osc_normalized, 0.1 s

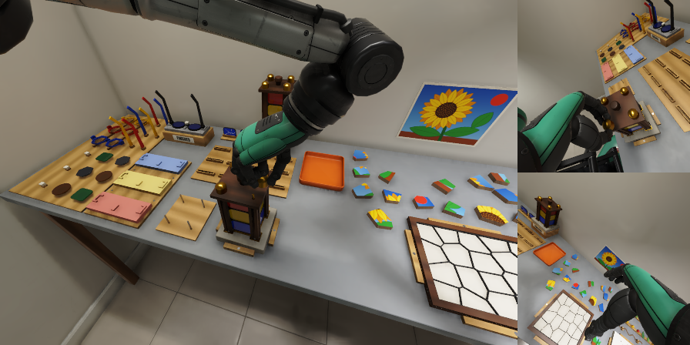R 408 -364 418, 1 0 -100, 100 -1 1, 96, tips 15 -12 123, 21 106 124, 4 106 125, -13 107 122, -28 104 102. L 415 52 207, 0 -1 -100, 2 -100 1, 14, tips 15 -31 124, 24 -62 125, 7 -59 125, -10 -43 56, -22 -41 51. Base. Head 9 33. Camera 162 13 460, 72 13 -68, 15 -99 -3

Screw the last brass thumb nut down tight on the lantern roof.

[0.000, 0.000, 0.000, 0.000, 0.000, 0.000, -1.00, 0.000, 0.000, 0.000, 0.000, 0.000, 0.000, 0.000, 0.000, 0.000, 0.000, 0.000, 0.000, 0.000, 0.000, 0.000, -0.009, 0.016, -0.045, 0.001, -0.005, 0.047, 1.00, 0.000, 0.000, 0.000, 0.000, 0.000, 0.000, 0.000, 0.000, 0.000, 0.000, 0.000, 0.000, 0.000, 0.000, 0.000, 0.000, 0.000, 0.000, 0.000, 0.000]
